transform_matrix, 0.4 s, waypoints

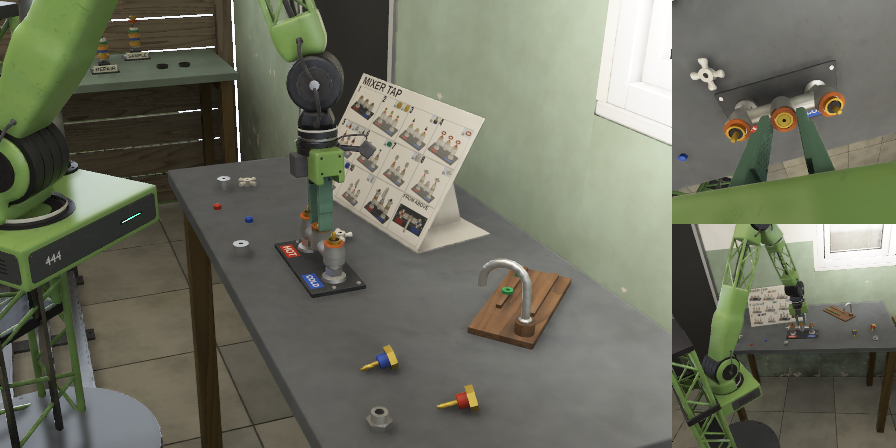R 624 105 73, 7 -6 -100, 74 -66 10, 31. Base. Camera 1212 -977 616, -42 81 -40, 89 46 0
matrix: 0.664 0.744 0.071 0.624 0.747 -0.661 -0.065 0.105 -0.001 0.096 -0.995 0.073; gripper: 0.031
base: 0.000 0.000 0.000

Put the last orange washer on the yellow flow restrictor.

matrix: 0.664 0.747 0.006 0.624 0.747 -0.664 -0.006 0.105 -0.001 0.009 -1.000 0.068; gripper: 0.028
